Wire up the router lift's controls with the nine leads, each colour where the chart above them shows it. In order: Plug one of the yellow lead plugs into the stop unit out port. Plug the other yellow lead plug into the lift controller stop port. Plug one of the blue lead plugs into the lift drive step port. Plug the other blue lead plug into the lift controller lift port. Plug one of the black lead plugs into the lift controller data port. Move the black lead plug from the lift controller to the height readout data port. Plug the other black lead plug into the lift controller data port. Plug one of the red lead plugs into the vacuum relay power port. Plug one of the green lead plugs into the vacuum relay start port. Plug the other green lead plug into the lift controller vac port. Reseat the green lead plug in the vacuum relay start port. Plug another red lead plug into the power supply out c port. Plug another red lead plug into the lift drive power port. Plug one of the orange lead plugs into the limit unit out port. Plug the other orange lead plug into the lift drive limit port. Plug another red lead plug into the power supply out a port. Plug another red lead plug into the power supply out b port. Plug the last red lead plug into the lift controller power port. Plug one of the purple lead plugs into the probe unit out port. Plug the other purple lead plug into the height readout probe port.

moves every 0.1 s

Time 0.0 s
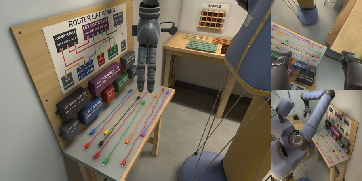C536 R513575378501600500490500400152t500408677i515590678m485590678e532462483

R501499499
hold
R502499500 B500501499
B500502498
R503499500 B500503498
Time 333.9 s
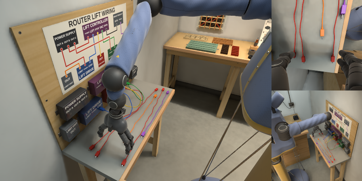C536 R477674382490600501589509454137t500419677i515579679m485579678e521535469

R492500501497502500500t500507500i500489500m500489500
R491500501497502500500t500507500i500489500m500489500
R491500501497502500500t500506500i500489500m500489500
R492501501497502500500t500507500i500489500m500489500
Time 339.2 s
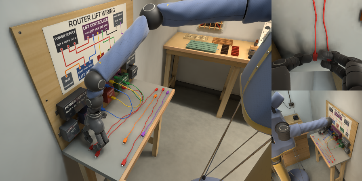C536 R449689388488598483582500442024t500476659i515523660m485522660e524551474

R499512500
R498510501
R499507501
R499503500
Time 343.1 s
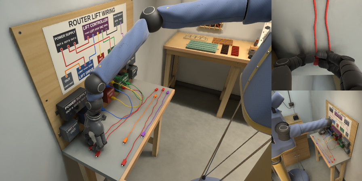C536 R448693389488598483582500443005t500483659i515507660m485515659e524554472

R501500499
R501499499
hold
Ri500477485m500478488
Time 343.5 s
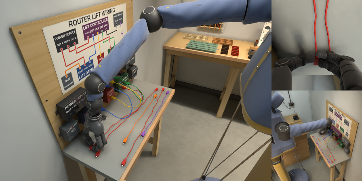C536 R448693389488598483582500443005t500483659i515507661m485515659e524554472

R501499499t500523484i500479487m500481490
Rt500523485
Rt500525482i500478485m500479488
Rt500527481i500476484m500477487
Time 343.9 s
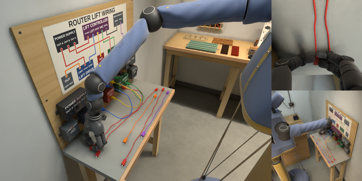C536 R448693389488598483582500443005t500483659i515507661m485514660e524554473

Rt500527480
R500496499
R500492499500501500500m500477486
R501486500500504500500t500526481i500477484m500478487
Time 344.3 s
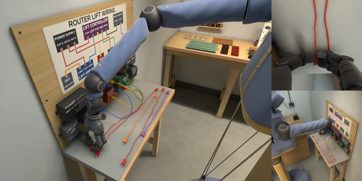C536 R448691389488598483581500442004t500483660i515506662m485514661e524553473

R503481501500507500500t500524484i500480486m500481489e500490505
R503479502500512500500t500521486i500481488m500483490
R504481503500516500500
R505484504500518500500t500522485m500482489
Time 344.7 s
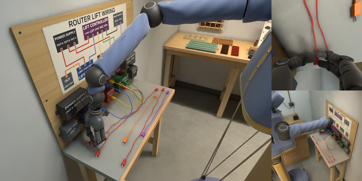C536 R449683391485598486569500427004t500483660i515506662m485514661e525549477

R504483505500519500500t500525483i500479485m500480488
R504483506500519500500t500527480i500477483m500478486
R504482505500519500500t500528479i500475482m500477485
R504480506500519500500
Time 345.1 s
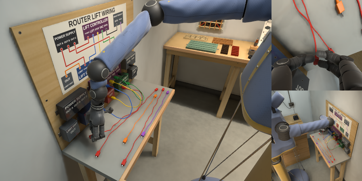C536 R450676393481598490546500411004t500483660i515507662m485514661e526549482

R503478507500519501500
R503477508500519501500m500476485e501490506
R503475508500519500500e500488504
R503473509501519500500e500489503
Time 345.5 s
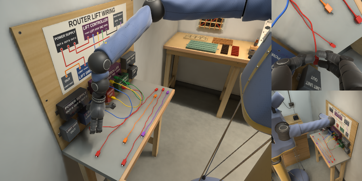C536 R451666398478597496519500402004t500483660i515507662m485514661e527545485

R504472511501519500500
R503471510500519500500
R503472511500519500500
R504473509500519500500e499487500
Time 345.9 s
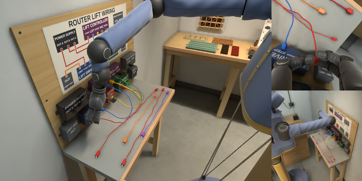C536 R452654403477597502491500400004t500483660i515507662m485514661e528540488

R505474509501519500500e497472497
R504473509501519500500e495464493
R504473509501518500500
R500478508500516499500e498474494
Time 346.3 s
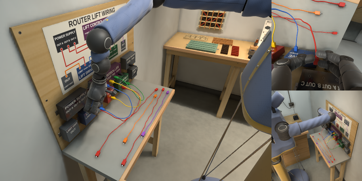C536 R454644407478597508465500406004t500483660i515507662m485514661e527528488

R496486509500513499500e498474492
R492490508500508500500e498477492
R491496506t500527480i500477483m500478486e498486493
R493498503t500524483i500479485m500480488
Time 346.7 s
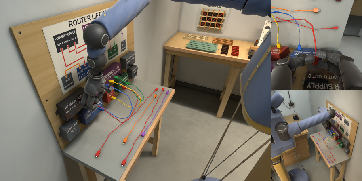C536 R450641411480597510456500410004t500483660i515507662m485514661e527518485

Rt500522485i500481487m500482489
hold
R501498499
hold
hold
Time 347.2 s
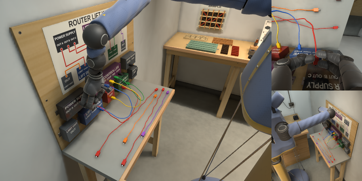C536 R450641411480597510456500410004t500483660i515507662m485514661e527517485

R498499500
R495498502
R493498503500499500500
R492498503
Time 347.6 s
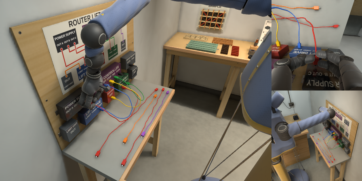C536 R448641413480597510457500410004t500483660i515507662m485514661e527518485

R493498502
R494498502
R495499502
R494499503t500524483i500479485m500480488
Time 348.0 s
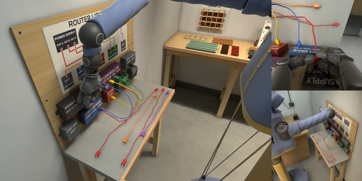C536 R446641413480597509457500410004t500483660i515507662m485514661e526518484

R492499504t500526481i500477484m500478487
R490499504t500528479i500475482m500476485
R489499505
R490499505
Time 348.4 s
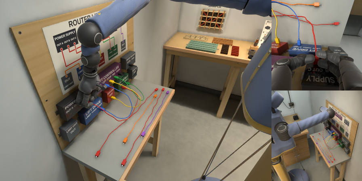C536 R444641414480598509457500410004t500483660i515507662m485514661e526518484

R490499505
hold
R493499503
R496499502
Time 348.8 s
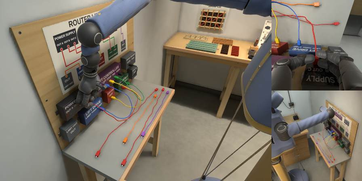C536 R444640414480598509457500410004t500483660i515506662m485514661e526519484

R498500501
R500500500
hold
hold
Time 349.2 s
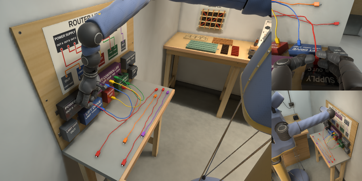C536 R444641414480597509457500410004t500483660i515506662m485514661e526518484

hold
Rt500526481i500479484m500479486
Rt500514491i500493492m500490493
Rt500498499i500510497m500504498
Rt500492500i500516498m500509499
Rt500491501i500516499m500509500
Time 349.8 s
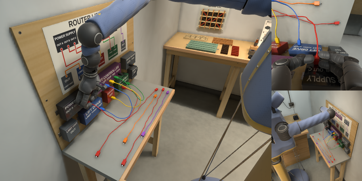C536 R444641415480597509457500410016t500479659i515517659m485519660e526518484

Rt500493499i500510500
Rt500498499i500503500m500502500
hold
Rt500501500
hold
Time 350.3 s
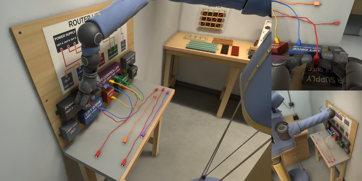C536 R444641414480597510457500410024t500476659i515523660m485523660e526518484

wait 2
R501497498
R501493498e499496497
R503487496501499500500e500490497
R505482492500496500500
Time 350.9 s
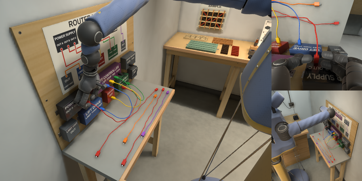C536 R444638414479597510457500410024t500476659i515523660m485523660e527516484

R507480484500492499500
R507482477500487499500
R507487471500483500500
R507493470500481500500
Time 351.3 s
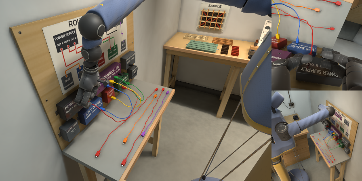C536 R447632406478597506474500403024t500476659i515523660m485523660e527511482

R507501470500481500500
R506509471500481499500e495503488
R505517473500481499500
R504524474500480500500
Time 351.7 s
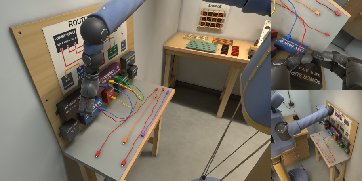C536 R449635394478598500502500400024t500476659i515523660m485523660e525511478

R505531477500481500500
R504535479500481500500
R504539481500481500500e494524488
R503542483500480500500e495524489
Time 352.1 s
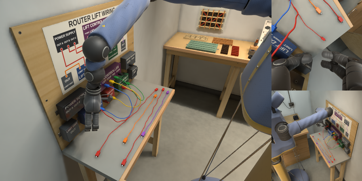C536 R451650385480598494530501405024t500476659i515523660m485523660e522520473

R503542486500481500500e496525491
R503541488500481500500e496525491
R504539491500481500500
R504536494500481500500
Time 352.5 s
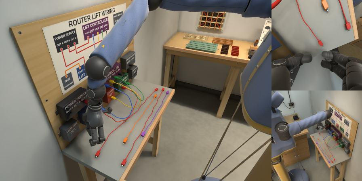C536 R452668380483598489555501417024t500476659i515523660m485523660e520529468

R505532495499481500500
R504526496499481501500e498513494
R505520498500481500500
R506515499500481500500
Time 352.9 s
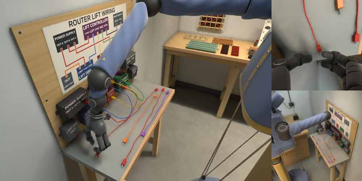C536 R454680378487598484577500436024t500476659i515523660m485523660e520534465

R505511500500482500500
R505510501500484500500
R504508500500487500500
R504508500500493500500
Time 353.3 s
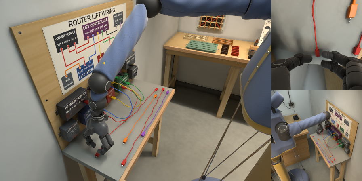C536 R456685379491598481590500456024t500476659i515523660m485523660e519535464

R502506500e501513502
hold
hold
hold
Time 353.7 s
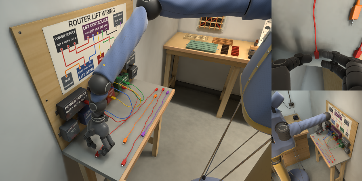C536 R456687379491598481590500457024t500476659i515523660m485523660e520537465

R501499499
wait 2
R501504500501497500500
R501509501501496500500
R501512500500497500500
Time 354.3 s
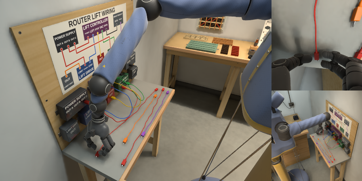C536 R456689379492598481592500460024t500476659i515523660m485523660e520538464

R501512499500498500500e501518499
R501510499e503521503
R501507499e503517503
R501503499e501511500
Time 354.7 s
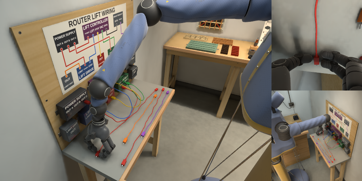C536 R456693379492598481592500462024t500476659i515522659m485523660e520545465

Ri500500501
hold
Ri500501502
hold
Ri500502503
Rt500504500i500498502m500496500
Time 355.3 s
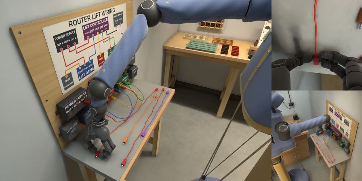C536 R456693379492598481592500462023t500476659i515522659m485523660e520545465

Rt500505500i500496501m500495500
Rm500495500
Rt500504500i500496501m500495500
Rt500503500i500496501m500495500
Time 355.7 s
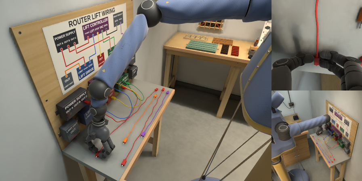C536 R456693379492598481592500462013t500481659i515517659m485517660e520546465

Rt500498500i500496501m500500499
Ri500496501m500501500
Ri500496501
Ri500496501
